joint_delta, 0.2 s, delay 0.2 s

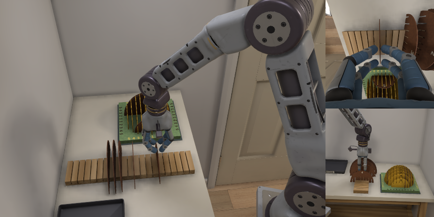R joints 19 20 117 0 43 -39, 742 -152 109, -1 0 -100, 94 34 -1, 5, tips 18 -11 146, 18 10 146, -18 11 147, -18 -11 146. Torso joints 352. Base. Camera 566 536 854, 17 -75 -64, -97 -23 0

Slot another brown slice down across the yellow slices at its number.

R498520508500472504499t500501500i500500500m500500500r500500500 B500500500
